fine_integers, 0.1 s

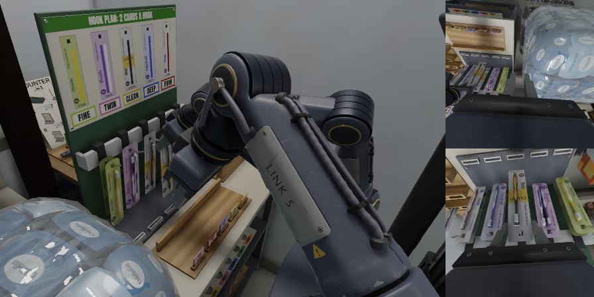R 591 -15 286, 62 0 -78, 0 100 0, 49. L 327 250 415, 40 0 -92, 0 100 0, 17. Base. Camera 124 518 721, 39 -75 -54, -86 -50 8
59124,-1477,28576,-65,24687,-15,4942,32717,25032,41475,9,27276,-1,1686,0,0,0

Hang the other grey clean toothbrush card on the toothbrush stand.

60265,-1638,28097,-76,24577,-52,4336,32709,25025,41478,12,27272,10,1686,0,3,1
